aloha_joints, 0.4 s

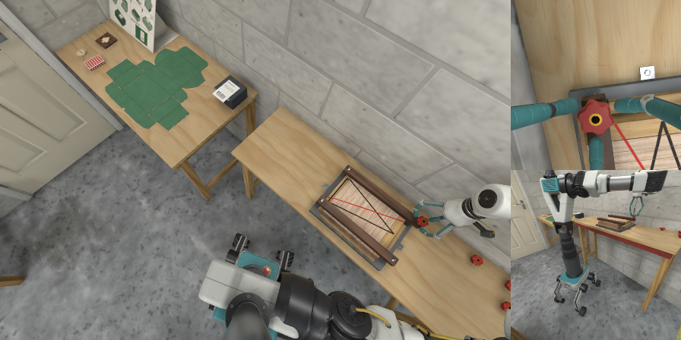R joints 55 87 -41 97 -91 99 70, 437 -503 928, 0 0 -100, -48 88 0, 45, tips 0 -29 200, 25 15 200, -25 15 199. Torso joints 286. Base. Head 20 69. Camera 107 7 1785, 34 13 -93, 34 -94 -1
[0.964, 1.522, -0.717, 1.692, -1.585, 1.731, 1.228, 0.25, 0.000, -0.029, 0.200, 0.025, 0.015, 0.200, -0.025, 0.015, 0.199, 0.286, 0.000, 0.000, 0.000, 0.342, 1.197]

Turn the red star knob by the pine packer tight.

[0.947, 1.524, -0.699, 1.698, -1.588, 1.729, 0.189, 0.26, 0.000, -0.029, 0.200, 0.025, 0.015, 0.199, -0.025, 0.015, 0.199, 0.286, 0.000, 0.000, 0.000, 0.342, 1.197]
